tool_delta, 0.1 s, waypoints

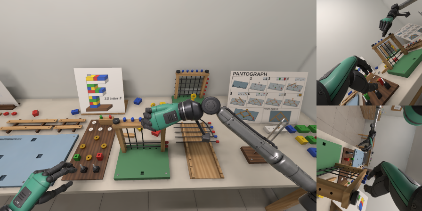R -40 351 341, -59 51 63, -76 -7 -65, 8, tips 15 31 124, 16 63 126, 7 45 64, -10 43 57, -22 42 51. L -305 481 198, 34 66 67, -31 75 -58, 36, tips 19 -16 126, 21 -67 126, 4 -67 125, -9 -33 68, -20 -33 62. Base. Head 0 35. Camera 1355, 0 64 77, 100 0 0

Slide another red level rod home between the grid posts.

R498486492504504519501t500499500i500500500m500499504r500498504l501497506 L499501500500499500501t500500500i500500500r500500499l501500500 B500500500 E504501
